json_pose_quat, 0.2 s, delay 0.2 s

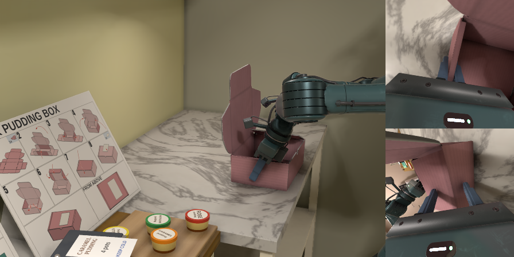R 455 -114 86, 4 75 -66, -2 -66 -75, 63. L 478 100 32, 40 -2 -91, -4 -100 1, 9. Base. Camera 189 1359 549, 34 -90 -29, -93 -36 1
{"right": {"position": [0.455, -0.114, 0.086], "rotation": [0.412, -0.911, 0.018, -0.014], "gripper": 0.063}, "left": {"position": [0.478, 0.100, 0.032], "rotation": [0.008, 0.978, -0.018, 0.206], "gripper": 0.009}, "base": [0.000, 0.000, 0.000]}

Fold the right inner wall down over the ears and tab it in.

{"right": {"position": [0.453, -0.103, 0.076], "rotation": [0.273, -0.961, 0.012, -0.048], "gripper": 0.060}, "left": {"position": [0.477, 0.100, 0.029], "rotation": [0.005, 0.978, -0.019, 0.208], "gripper": 0.006}, "base": [0.000, 0.000, -0.001]}
